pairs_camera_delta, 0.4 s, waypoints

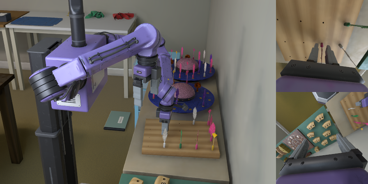R 30 15 1132, 0 89 45, 54 -38 75, 94. L 132 187 1603, 0 89 46, -21 44 -87, 26. Base. Camera 965, 0 -89 -45

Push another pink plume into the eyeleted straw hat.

R: position x=-1 y=+0 z=+1 rotation rx=-0.2 ry=-0.2 rz=-0.1 | L: position x=+0 y=+5 z=+3 rotation rx=-0.2 ry=-0.6 rz=-0.6 | base forward=+0 left=+0 turn_left=-0.1
